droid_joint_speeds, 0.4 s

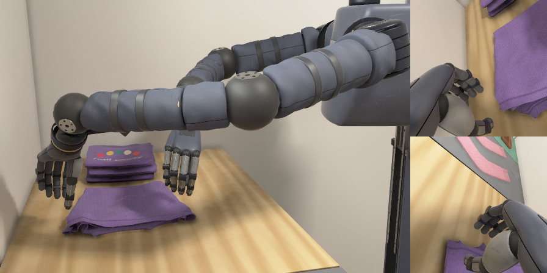R joints 80 1 -95 82 83 -44 -15, 459 205 883, 13 4 -99, -7 100 3, 44, tips 15 17 124, 21 76 125, 4 76 125, -12 76 121, -28 79 109. L joints 74 39 -76 52 107 -56 -61, 702 289 885, 14 4 -99, -50 86 -4, 44, tips 15 -17 124, 21 -76 125, 4 -76 125, -12 -77 122, -28 -79 109. Torso joints 670. Base. Camera 349 1184 1226, 7 -97 -23, -100 -7 -2

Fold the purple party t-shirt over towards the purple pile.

[0.00, -0.02, -0.01, -0.01, -0.01, 0.00, 0.02, 0.54, 0.000, 0.000, 0.000, 0.000, 0.000, 0.000, 0.000, 0.000, 0.000, 0.000, 0.000, 0.000, 0.000, 0.000, 0.000, -0.01, 0.01, 0.01, -0.02, 0.01, -0.01, -0.03, 0.54, 0.000, 0.000, 0.000, 0.000, 0.000, 0.000, 0.000, 0.000, 0.000, 0.000, 0.000, 0.000, 0.000, 0.000, 0.000, 0.000, 0.000, 0.000, 0.000]
